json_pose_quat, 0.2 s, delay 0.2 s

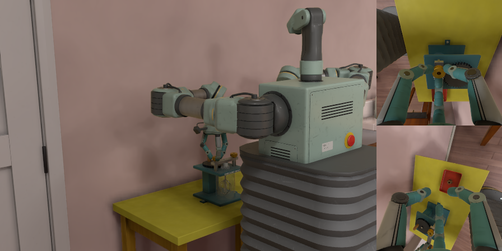R 453 -342 248, 39 -12 -92, -86 30 -40, 39, tips 0 -28 147, 24 13 146, -24 14 146. L 476 -34 184, 1 0 -100, 87 50 1, 22, tips 0 18 146, 15 -12 146, -16 -11 146. Base. Camera -829 1146 661, 76 -62 -20, -63 -77 -3
{"right": {"position": [0.453, -0.342, 0.248], "rotation": [0.126, -0.568, 0.797, -0.163], "gripper": 0.039, "thumb": [0.000, -0.028, 0.147], "index": [0.024, 0.013, 0.146], "middle": [-0.024, 0.014, 0.146]}, "left": {"position": [0.476, -0.034, 0.184], "rotation": [0.002, 0.502, 0.865, 0.003], "gripper": 0.022, "thumb": [0.000, 0.018, 0.146], "index": [0.015, -0.012, 0.146], "middle": [-0.016, -0.011, 0.146]}, "base": [0.000, 0.000, 0.000]}

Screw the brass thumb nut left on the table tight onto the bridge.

{"right": {"gripper": 0.040, "index": [0.024, 0.014, 0.146], "middle": [-0.023, 0.014, 0.146]}, "left": {"position": [0.475, -0.034, 0.184], "rotation": [0.000, 0.854, 0.520, 0.006], "gripper": 0.007, "thumb": [0.000, 0.011, 0.143], "index": [0.004, -0.006, 0.141], "middle": [-0.003, -0.008, 0.141]}}
